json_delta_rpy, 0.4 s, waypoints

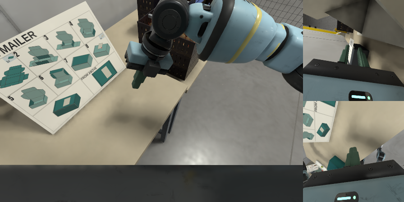R 463 47 960, -9 41 -91, 20 -88 -42, 0. L 627 464 875, 69 -69 -22, -16 16 -97, 26. Base. Camera 183 0 1298, 54 0 -84, 0 -100 0

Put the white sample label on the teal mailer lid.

{"right": {"position": {"x": 0.0, "y": 0.2, "z": -0.1}}, "left": {"position": {"x": 41.9, "y": -41.0, "z": -18.2}, "rotation": {"roll": -4.1, "pitch": -4.6, "yaw": 0.8}}, "base": {"forward": -0.2, "left": 0.0, "turn_left": 0.0}}
